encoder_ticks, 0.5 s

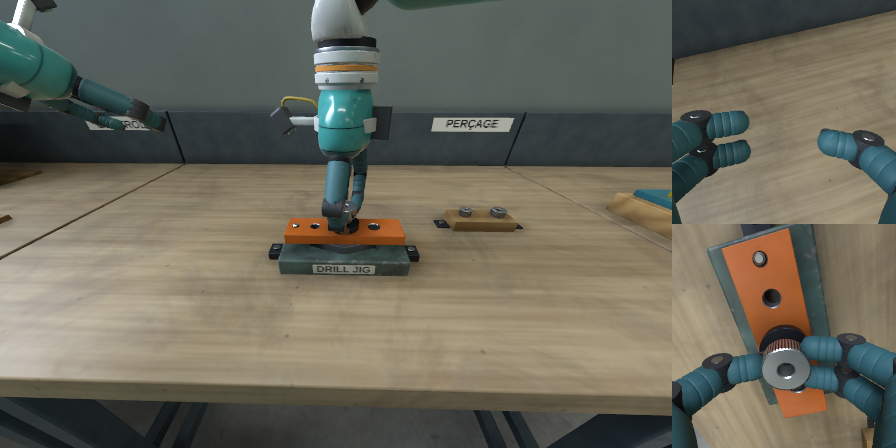R joints 86 31 -72 88 -96 89 -93, 453 -11 915, 0 -1 -100, 97 -22 0, 22, tips 0 -20 128, 12 19 130, -12 19 130. L joints 46 81 -41 120 -134 46 -47, 552 284 1016, 79 -21 -58, -32 -94 -9, 45, tips 0 32 129, 12 -31 130, -12 -30 130. Torso joints 486. Base. Head 0 32. Camera 198 0 1065, 85 0 -53, 0 -100 0
3030,2398,1226,3050,951,3057,991,22,0,-20,128,12,19,130,-12,19,130,2577,2965,1583,3410,526,2575,1516,45,0,32,129,12,-31,130,-12,-30,130,486,0,0,2048,2049,2412

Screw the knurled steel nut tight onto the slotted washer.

3013,2391,1252,3047,932,3076,1759,7,0,-6,120,12,6,123,-12,4,123,2577,2964,1582,3410,525,2575,1516,46,0,32,129,12,-31,130,-12,-30,130,487,0,0,2048,2048,2411
